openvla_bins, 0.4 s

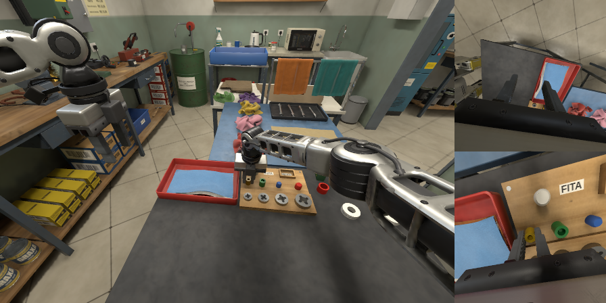R 83 112 675, 1 74 67, 99 6 -8, 19. L -253 -5 397, 1 78 63, 10 -63 77, 50. Base. Head 0 39. Camera 543, 0 -78 -63

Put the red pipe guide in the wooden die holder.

128 126 126 128 128 128 74 128 128 128 128 128 128 117 128 128 128 128 128
